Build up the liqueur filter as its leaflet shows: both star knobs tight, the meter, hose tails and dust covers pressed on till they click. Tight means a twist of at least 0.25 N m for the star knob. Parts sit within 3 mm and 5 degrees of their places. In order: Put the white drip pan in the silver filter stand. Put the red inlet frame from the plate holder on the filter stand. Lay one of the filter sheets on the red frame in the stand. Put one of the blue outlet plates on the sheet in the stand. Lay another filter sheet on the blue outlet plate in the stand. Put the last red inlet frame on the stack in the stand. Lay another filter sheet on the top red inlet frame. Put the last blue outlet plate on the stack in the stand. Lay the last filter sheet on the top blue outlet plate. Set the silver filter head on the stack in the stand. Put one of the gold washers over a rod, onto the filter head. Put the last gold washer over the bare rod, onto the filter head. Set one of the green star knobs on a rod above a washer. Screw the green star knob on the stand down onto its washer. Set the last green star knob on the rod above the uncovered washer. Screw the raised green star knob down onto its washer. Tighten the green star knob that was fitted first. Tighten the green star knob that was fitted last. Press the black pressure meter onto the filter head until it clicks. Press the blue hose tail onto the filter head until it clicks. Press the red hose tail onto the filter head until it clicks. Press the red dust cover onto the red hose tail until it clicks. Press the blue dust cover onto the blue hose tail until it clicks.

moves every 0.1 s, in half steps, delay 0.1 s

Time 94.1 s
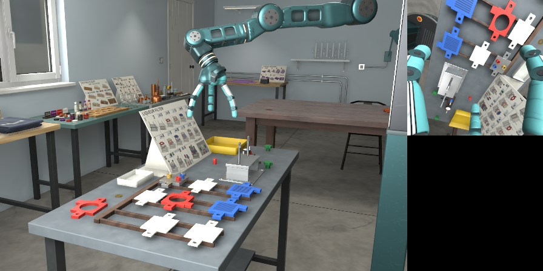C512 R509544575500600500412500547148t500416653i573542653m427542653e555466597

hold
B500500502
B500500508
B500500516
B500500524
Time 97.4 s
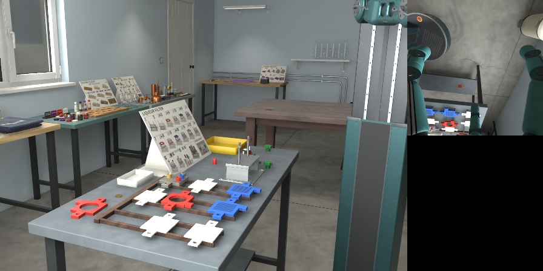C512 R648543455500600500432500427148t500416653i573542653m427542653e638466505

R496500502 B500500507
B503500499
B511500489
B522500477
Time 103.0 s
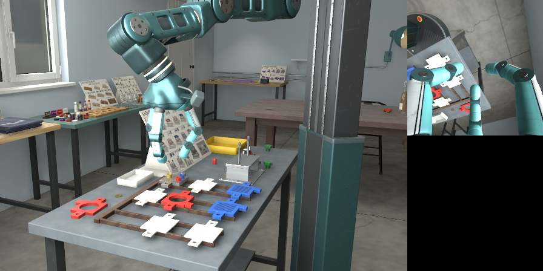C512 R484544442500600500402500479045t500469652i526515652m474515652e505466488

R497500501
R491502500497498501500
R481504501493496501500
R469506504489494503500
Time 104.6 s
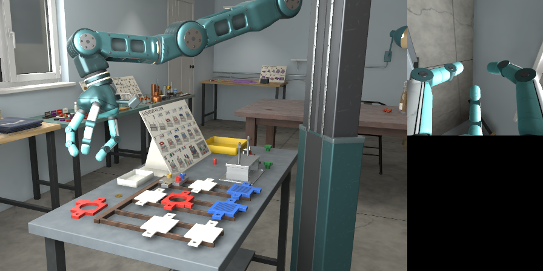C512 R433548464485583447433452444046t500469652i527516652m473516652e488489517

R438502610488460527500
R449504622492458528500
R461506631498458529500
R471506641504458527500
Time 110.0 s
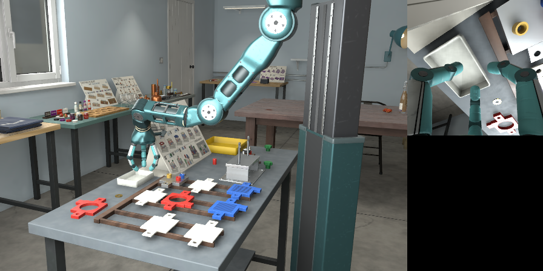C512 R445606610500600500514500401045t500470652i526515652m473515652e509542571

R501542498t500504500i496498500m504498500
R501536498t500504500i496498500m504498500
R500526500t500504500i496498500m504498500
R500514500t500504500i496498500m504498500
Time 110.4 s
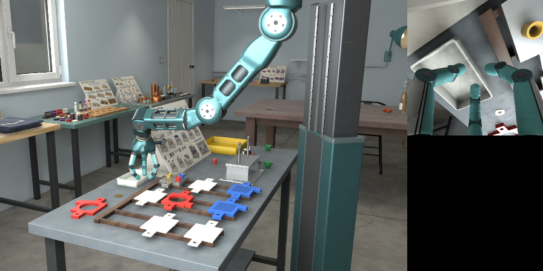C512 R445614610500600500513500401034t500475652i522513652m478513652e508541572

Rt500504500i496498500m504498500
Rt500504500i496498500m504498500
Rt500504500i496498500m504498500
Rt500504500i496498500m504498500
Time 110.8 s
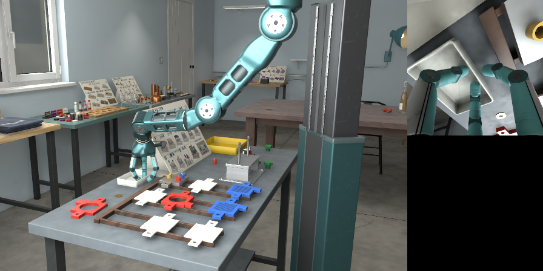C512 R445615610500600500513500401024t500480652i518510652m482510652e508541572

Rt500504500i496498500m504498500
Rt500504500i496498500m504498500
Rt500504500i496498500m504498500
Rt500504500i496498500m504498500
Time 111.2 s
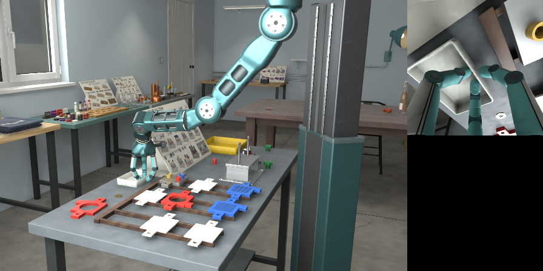C512 R445615610500600500513500401014t500485652i513508652m487508652e508541572

Rt500504500i496498500m504497500
Rt500504500i496497500m504497500
Rt500504500i498499500m505497500
Rt500499500i500500499m505497499
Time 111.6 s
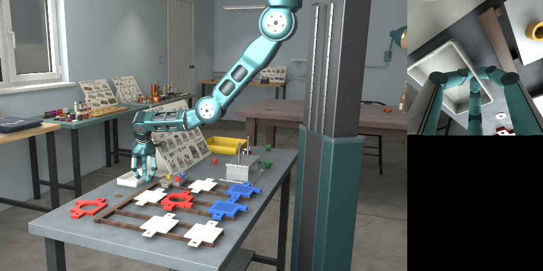C512 R445615610500600500513500401006t500489652i510506653m490506653e508541572

Rt500501500i497498499m502499499
Rt500509495i485491491m512493492
Rt500519489i474485482m523487482
Rt500520487i472484478m526485478
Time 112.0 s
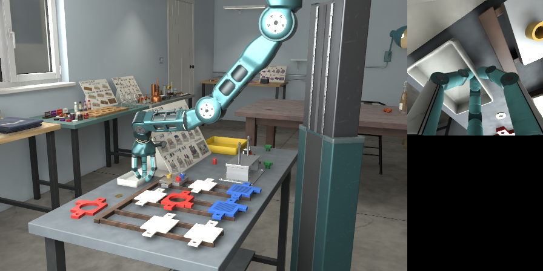C512 R445615610500600500513500401002t500491652i509505653m493504652e508541572

R500500500t500515491i477487483m521488484
R500496500i477487484
R501476498
R509456496
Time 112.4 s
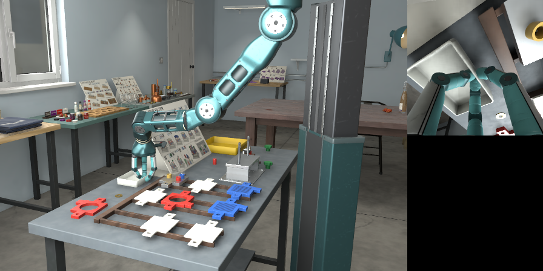C512 R445614610500600500513500401000t500493651i509505652m494503651e509541572

R533444484
R563442470t500515491i476486483m521488484
R581442461t500518489i473484479m524486480
R585442459t500520487i471483476m527485477
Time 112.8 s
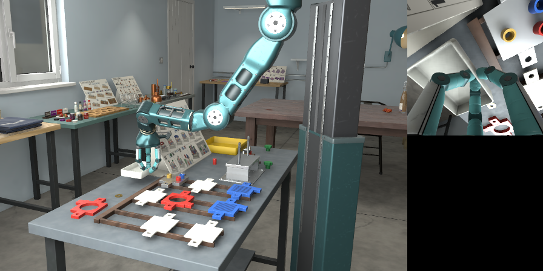C512 R454602605500600500513500401000t500493651i509505652m494503651e521550567

R577448461t500521486i469482475m528484476
R564456468
R548468478
R531480485
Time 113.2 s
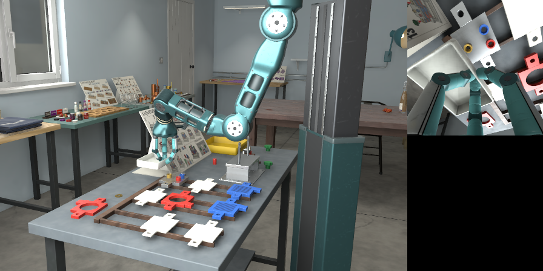C512 R469592598499600500513500401000t500493650i509505652m494503651e532555562

R515490492
hold
R500500500
hold
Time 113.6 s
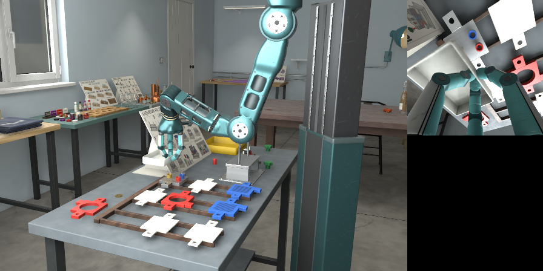C512 R472590597500600500513500401000t500493650i509505652m494503651e534555562

B499500500
B492500498
B479500493
B463501483
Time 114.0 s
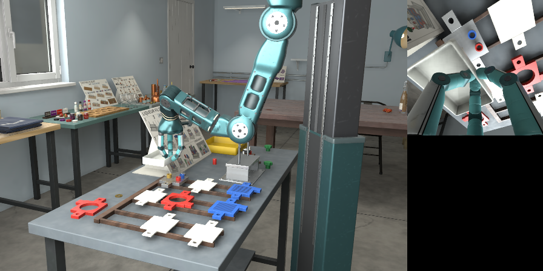C512 R473590596501600500514500401000t500493650i509505652m494503651e537555562

B451502473
R513494505 B443503472
B440503472
B442503475
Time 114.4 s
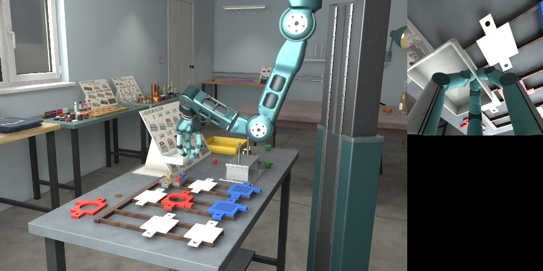C512 R493590604500600500510500401000t500493650i509505652m494503651e553555567

Rt500515491i475486482m522487483 B448503478
Rt500516490i475485481m522487482 B458503483
R494502498t500518488i472484478m525486479 B472502489
Rt500521486i469482475m528484476 B487502496
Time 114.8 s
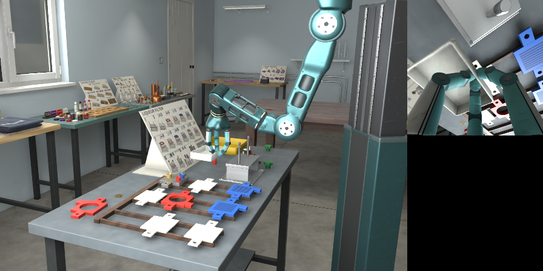C512 R518590613500600500504500400000t500493650i509505652m494503651e575555573

hold
hold
hold
hold
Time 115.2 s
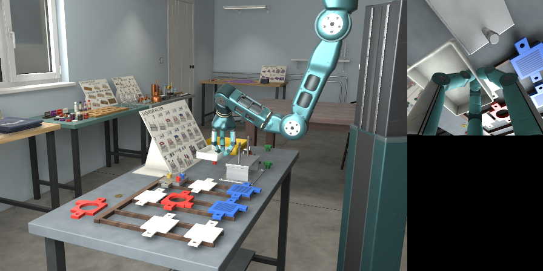C512 R520590615500600500503500400000t500493650i509505652m494503651e579555574

Rt500516490i475485481m522487482
Rt500514492i477487484m520489485
hold
hold
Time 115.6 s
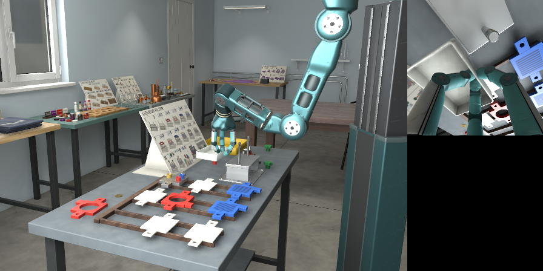C512 R521590614500600500503500400000t500493651i509505652m494503651e579555574

R494478509 B500500500
R492450519
R490420530500498500500
R493406538
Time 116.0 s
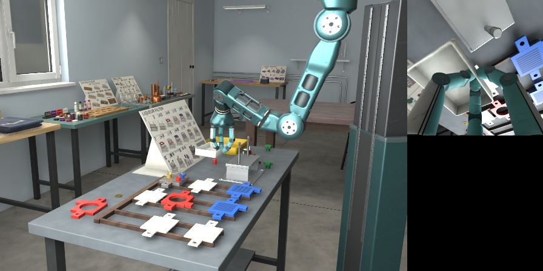C512 R519583617500600500503500400000t500493651i509505652m494503651e574553577

R516404545499498497500t500515490i476486482m521488483
R548414546499496497500t500518489i473484479m524486481
R586442539499494497500t500520487i470483476m526485478
R613472529499494497500t500521486i469482474m528484476
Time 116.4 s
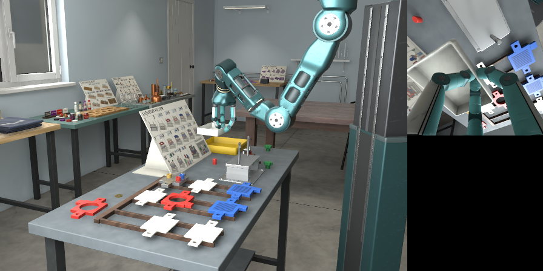C512 R525564626501600500506499400000t500493651i509505652m494503651e570550584

R625494523499496497500
R624506518499496497500
R617526509499496497500
R608546499499496497500
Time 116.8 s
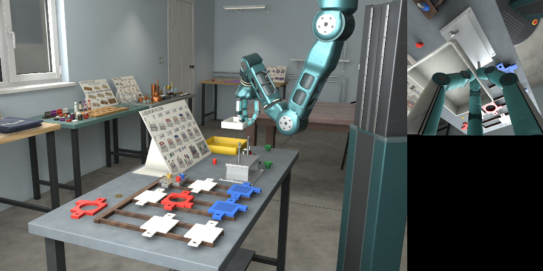C512 R551564631502600499510498400000t500493650i509505652m494503651e585555582

R592570486501496498500
R575590474
R560602464501498498500
R550606462
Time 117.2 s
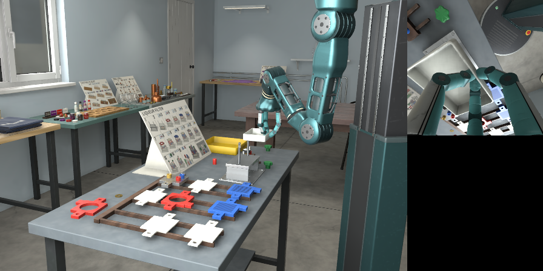C512 R568577628503600498512498401000t500493650i509505652m494503651e599559569

R542600465
R536588469
R527566476
R519544484
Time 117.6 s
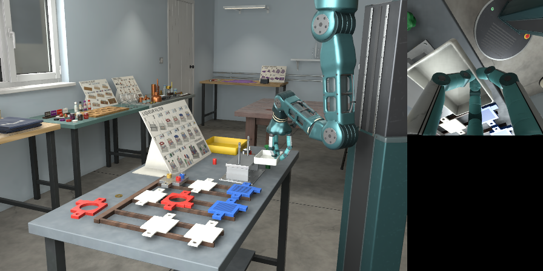C512 R578600620504600498512497401000t500493650i509505652m494503651e612556548

R509520493
R503506497
hold
hold
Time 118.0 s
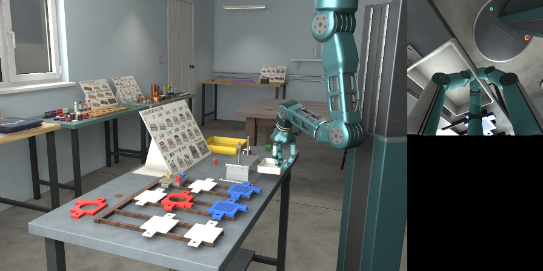C512 R580604619504600498512498401000t500493650i509505652m494503651e613556545

R490514503502500501500
R483528506503500503500
R475534507
R472530510
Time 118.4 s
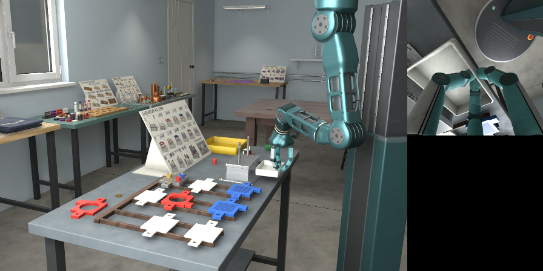C512 R577608620502600500512499401000t500493650i509505652m494503651e613556547

R471522514
R471516514
R469510511
R469508511
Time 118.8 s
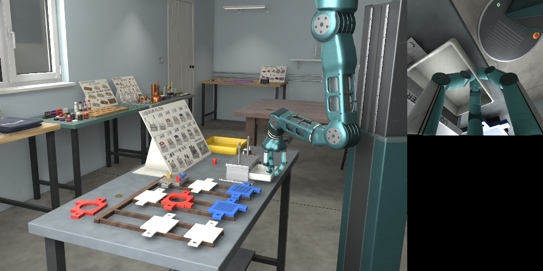C512 R571612622502600500512499401000t500493650i509505652m494503651e611557552

R471506512
R474504511
R484502507
R495500502
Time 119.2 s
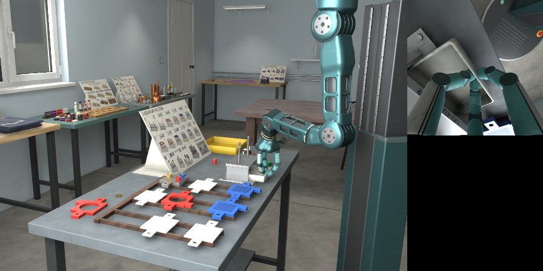C512 R566613624502600500512499401000t500493650i509505652m494503651e609558556

R501500498499500502500t500515491i475486482m522487483
Rt500514492i477487484m520489485
hold
Rt500514492
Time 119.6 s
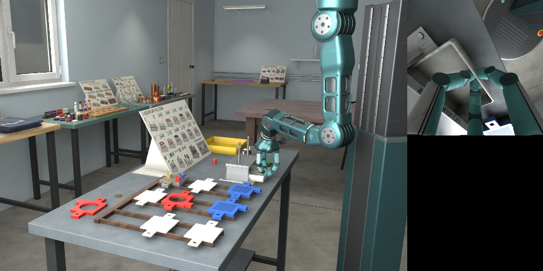C512 R566613624502600499512499401000t500493651i509505652m494503651e609558556

Rt500506495i485491490m512493491
Rt500493500i501500497m496502498
Rt500484502i511507500m485508501
Rt500482502i513508500m483510501
Rt500486502i513508502m484509503
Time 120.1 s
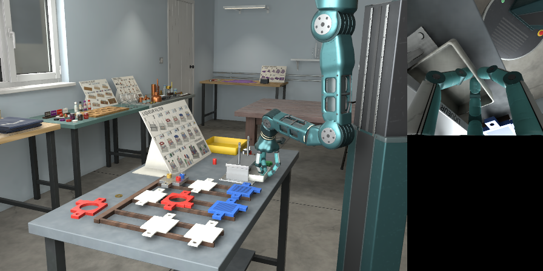C512 R566613624502600499512499401022t500480652i517510652m484509651e609558556

Rt500495500i506504501m493504501
hold
Ri499500500m501499500
hold
R500498500
R500488500
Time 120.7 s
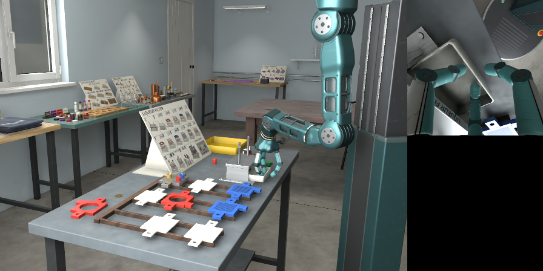C512 R566613624502600499512499401035t500474652i522513653m478513652e609558556

R499476502
R499470502
R500474500
R501486498
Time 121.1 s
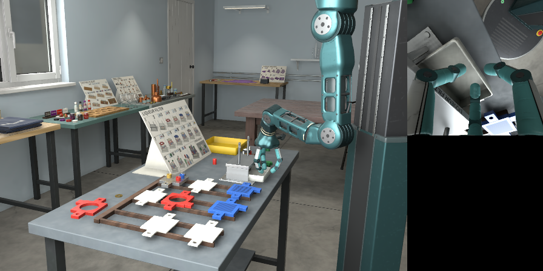C512 R566608624502600500512499401035t500474652i522513653m478513652e608558556

hold
hold
R526500489503500508500t500497500i503502500m497502500
R553500481508500518500t500491500i508504500m492504500
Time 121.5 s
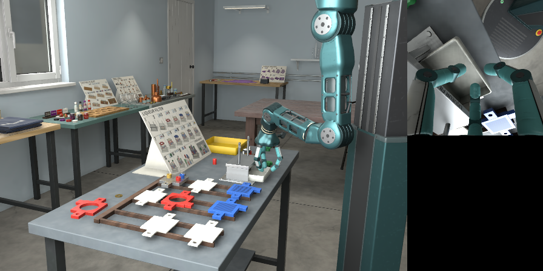C512 R566607624501600500512500401035t500474652i522513653m478513652e608558556

R567506473510500523500t500486500i512507500m488507500
R563516474510500523500t500483500i515509500m485509500
R531528487507500514500t500483500i516509500m484509500
R495534502t500482500i516509500m483510500
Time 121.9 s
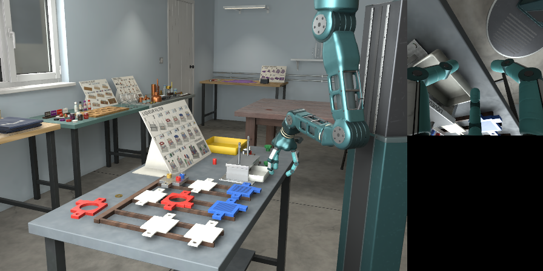C512 R578611619485599506512508401071t500456652i537522653m463522653e612553537

R471524514t500482500i517510500m483510500
R463508517500500500500t500482500i517510500m483510500
R461500516t500486500i513508500m487507500
R462500515
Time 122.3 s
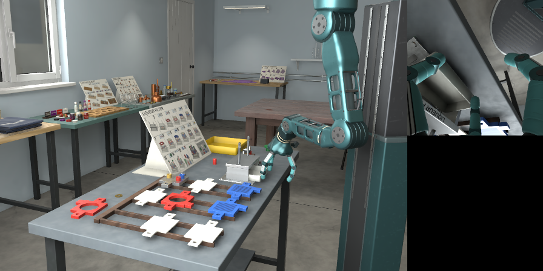C512 R571614622485599506512508401115t500434653i557533653m443533653e613555543

R464500514
R469500513t500499500
R474500511
R482500508
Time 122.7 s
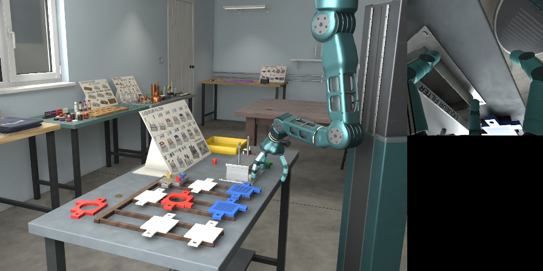C512 R565614625485599507512508401122t500431653i560535653m440535653e612557549

R490498504
hold
hold
hold
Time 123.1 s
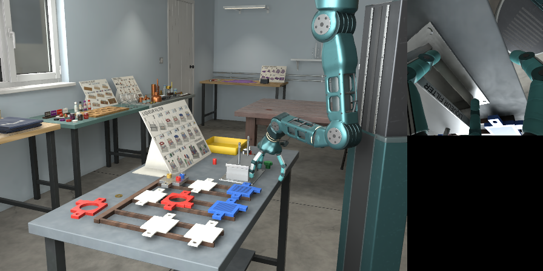C512 R564614625485599507512508401121t500431653i560535653m441534653e612557550

R510480496t500498500i502501500m495503499
R520460489t500497500
R509442478
R485432462499500497500t500499500m499500500
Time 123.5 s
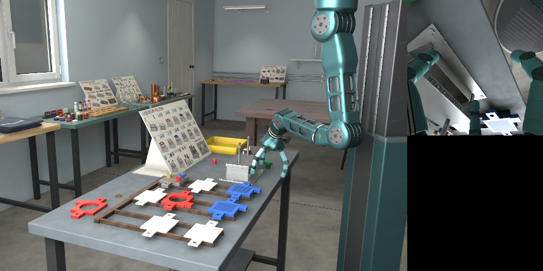C512 R566606623485599507512509401127t500428653i561535653m437536652e614556547

R460444434498500495500
R441462411496500494500
R432472401496498494500
R427474399496498494500m501500500
